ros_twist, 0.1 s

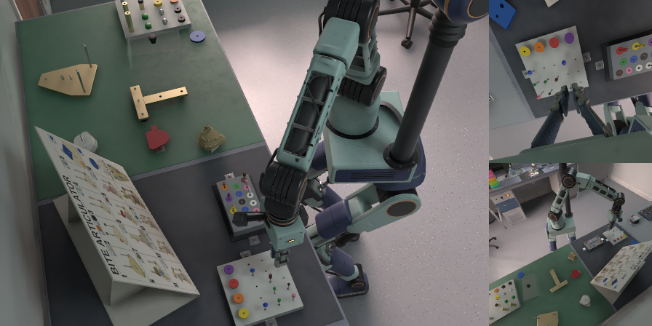R 257 443 77, 0 0 -100, 30 -95 0, 12. Base. Camera 325 976 1138, 0 -60 -80, -100 1 -1

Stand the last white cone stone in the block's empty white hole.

twist: {linear: {x: -0.004, y: 0.002, z: -0.023}, angular: {x: 0.00, y: 0.00, z: 0.00}}
gripper: {position: 0.012}
cmd_vel: {linear: {x: 0.000, y: 0.000}, angular: {z: 0.00}}
